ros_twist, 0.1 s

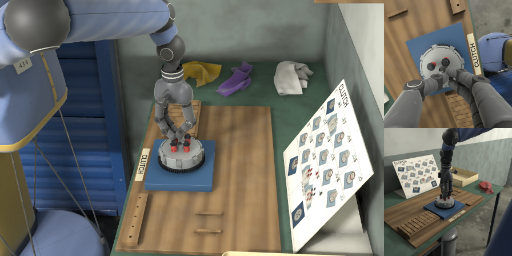R 639 -87 929, 1 0 -100, -98 18 -1, 0, tips 0 -9 176, 15 5 176, -15 11 178. Base. Camera 1049 -1318 1805, -23 80 -56, 96 26 -3

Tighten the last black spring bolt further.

twist: {linear: {x: -0.005, y: -0.002, z: 0.004}, angular: {x: 0.03, y: 0.03, z: -1.82}}
gripper: {position: 0.000}
thumb: {thumb_x: 0.000, thumb_y: 0.000, thumb_z: 0.000}
index: {index_x: 0.000, index_y: 0.000, index_z: 0.000}
middle: {middle_x: 0.000, middle_y: 0.000, middle_z: 0.000}
cmd_vel: {linear: {x: 0.000, y: 0.000}, angular: {z: 0.00}}
